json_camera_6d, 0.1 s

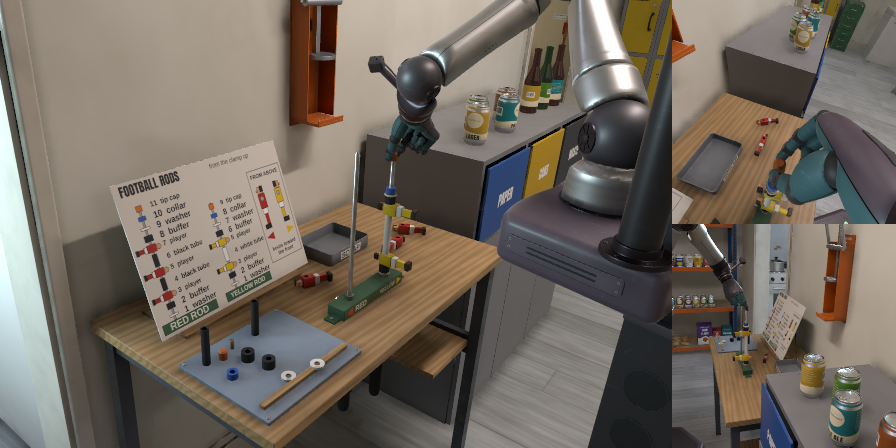R 120 -142 1193, -38 70 61, 62 -30 73, 3, tips 17 34 124, 16 59 126, 7 45 62, -10 43 56, -22 42 51. Base. Camera 652, 4 -91 -41
{"arm": {"position": [0.120, -0.142, 1.193], "rotation": [-0.688, -0.653, 0.316, 0.616, -0.297, 0.729], "gripper": 0.003, "thumb": [0.017, 0.034, 0.124], "index": [0.016, 0.059, 0.126], "middle": [0.007, 0.045, 0.062], "ring": [-0.010, 0.043, 0.056], "little": [-0.022, 0.042, 0.051]}, "base": [0.000, 0.000, 0.000]}

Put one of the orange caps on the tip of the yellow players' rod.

{"arm": {"position": [0.120, -0.140, 1.192], "rotation": [-0.689, -0.653, 0.315, 0.615, -0.296, 0.731], "gripper": 0.000, "thumb": [0.018, 0.044, 0.121], "index": [0.018, 0.049, 0.122], "middle": [0.007, 0.045, 0.063], "ring": [-0.011, 0.043, 0.056], "little": [-0.022, 0.042, 0.050]}, "base": [0.000, 0.000, 0.000]}
